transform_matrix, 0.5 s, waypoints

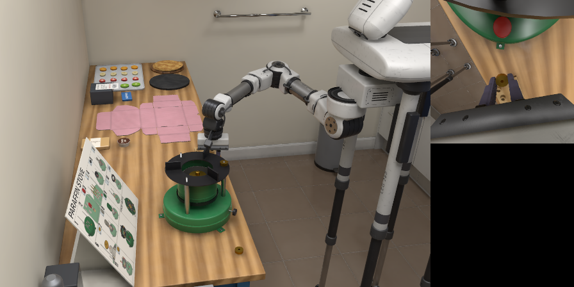R 675 -117 866, 1 0 -100, 99 -16 1, 24. Base. Camera 953 1335 1768, -17 -86 -48, -98 19 1
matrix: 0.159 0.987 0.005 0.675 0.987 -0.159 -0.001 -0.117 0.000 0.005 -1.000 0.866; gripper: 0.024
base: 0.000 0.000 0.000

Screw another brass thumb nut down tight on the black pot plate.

matrix: -0.178 0.984 0.006 0.684 0.984 0.178 0.001 -0.110 -0.001 0.006 -1.000 0.977; gripper: 0.000
